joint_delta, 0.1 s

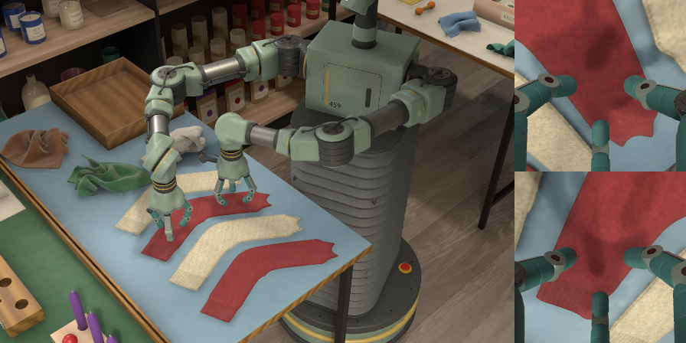R joints 91 44 -97 78 -119 100 93, 572 -323 35, 0 0 -100, 0 100 0, 50, tips 0 -33 147, 28 16 147, -29 16 147. L joints 90 -22 -96 71 -120 101 -83, 390 -227 36, 0 0 -100, -81 -59 0, 50, tips 0 33 147, 28 -16 147, -29 -16 147. Torso joints 281. Base. Camera 1600 472 1315, -68 -35 -65, -44 90 -2

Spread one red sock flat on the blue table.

R490499502498498491504500t500500500i500500500m500500500 L490499493496496491502501i500500500m500500500 B500500500
